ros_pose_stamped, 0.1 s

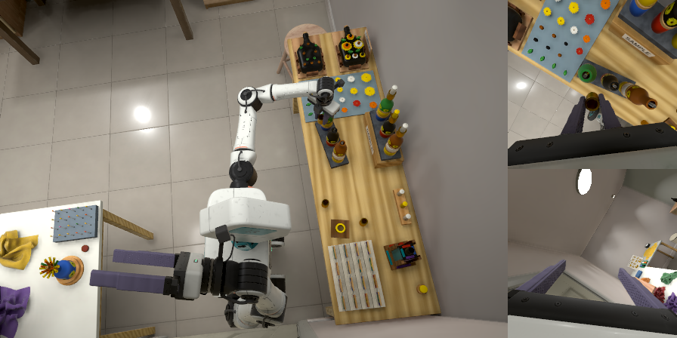R -106 -147 1023, -97 8 24, -20 36 -91, 128. L 366 542 203, 0 0 -100, 74 -68 0, 31. Base. Camera 224 -209 1694, -10 33 -94, 99 0 -10
right_pose: {position: {x: -0.1055, y: -0.1471, z: 1.0230}, orientation: {x: -0.374, y: -0.489, z: 0.424, w: 0.664}}
right_gripper: {position: 0.1280}
left_pose: {position: {x: 0.3657, y: 0.5419, z: 0.2027}, orientation: {x: 0.915, y: 0.403, z: 0.001, w: 0.002}}
left_gripper: {position: 0.0313}
base: {forward: 0.0000, left: 0.0000, turn_left: 0.000}

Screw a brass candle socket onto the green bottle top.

right_pose: {position: {x: -0.1053, y: -0.1472, z: 1.0229}, orientation: {x: -0.374, y: -0.489, z: 0.424, w: 0.664}}
left_pose: {position: {x: 0.3817, y: 0.5618, z: 0.2357}, orientation: {x: 0.887, y: 0.462, z: 0.001, w: -0.004}}
left_gripper: {position: 0.0010}
